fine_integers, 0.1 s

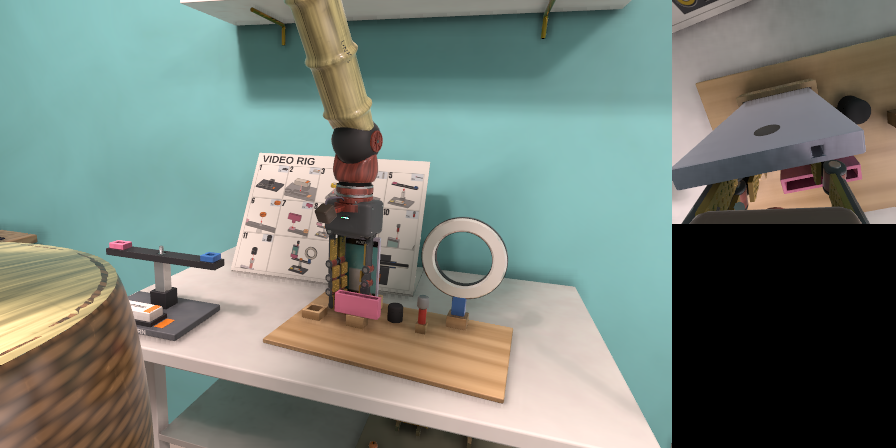R 588 -208 839, 0 0 -100, -31 -95 0, 40. Camera -148 -388 1142, 94 27 -22, 28 -96 3
58772,-20763,83874,31026,-4879,-58,3975

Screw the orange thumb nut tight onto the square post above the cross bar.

58756,-20814,83075,31024,-4874,-12,3976
